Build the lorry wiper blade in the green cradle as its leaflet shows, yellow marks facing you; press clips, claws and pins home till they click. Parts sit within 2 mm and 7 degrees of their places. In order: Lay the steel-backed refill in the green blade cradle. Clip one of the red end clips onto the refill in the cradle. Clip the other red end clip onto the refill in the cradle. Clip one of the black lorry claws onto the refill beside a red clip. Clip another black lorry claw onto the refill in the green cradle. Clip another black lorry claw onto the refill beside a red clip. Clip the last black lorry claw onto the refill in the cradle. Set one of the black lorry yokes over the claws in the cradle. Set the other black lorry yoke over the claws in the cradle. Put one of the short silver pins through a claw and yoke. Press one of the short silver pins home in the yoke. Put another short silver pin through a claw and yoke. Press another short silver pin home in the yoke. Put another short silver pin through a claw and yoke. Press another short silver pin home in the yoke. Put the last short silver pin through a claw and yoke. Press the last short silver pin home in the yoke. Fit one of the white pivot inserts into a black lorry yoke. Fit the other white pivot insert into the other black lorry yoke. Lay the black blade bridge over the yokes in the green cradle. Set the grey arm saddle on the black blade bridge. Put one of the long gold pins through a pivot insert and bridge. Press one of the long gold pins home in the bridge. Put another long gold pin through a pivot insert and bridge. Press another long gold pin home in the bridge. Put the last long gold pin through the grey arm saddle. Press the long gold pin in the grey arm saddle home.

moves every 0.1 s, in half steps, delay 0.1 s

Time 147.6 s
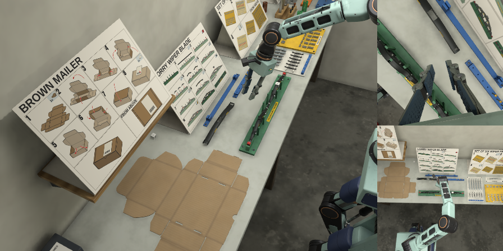C546 R544740518474597498441486579029e638635493

R410512437496532520500e448486479
R409510435494530520500
R408510433494532520500
R409510435495532518500
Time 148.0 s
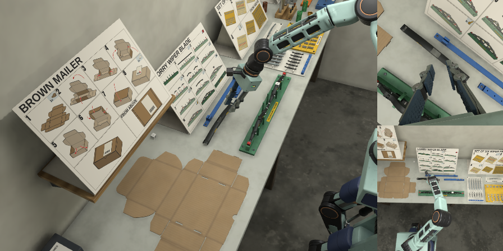C546 R524742504461592502464482592029e626632488

R410510437495530518500
R408512438496530520500
R414512441496530520500
R419508442495530518500
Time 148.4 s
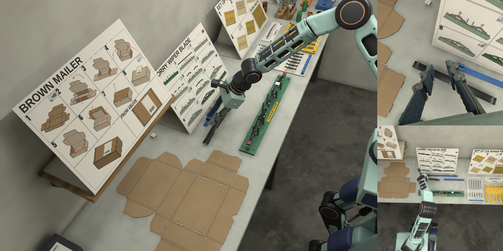C546 R504745490450586509489483598029e607628476

R422508444496528515500
R421508447496528515500
R418508451497528517500
R410510457498532519500
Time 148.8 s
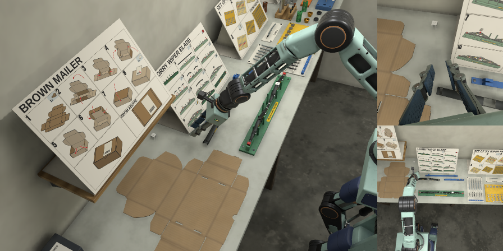C546 R488748479443581517512487598029e587627452

R402510476498534519500
R396510510498534519500
R402516541498532519500
R410526548498528519500
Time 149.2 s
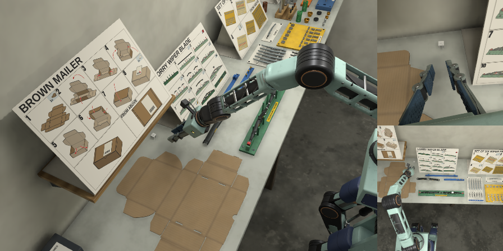C546 R466750477439573530536493593029e571638430

R422530542499524516500
R440526533499520512500
R460518524500514509500
hold
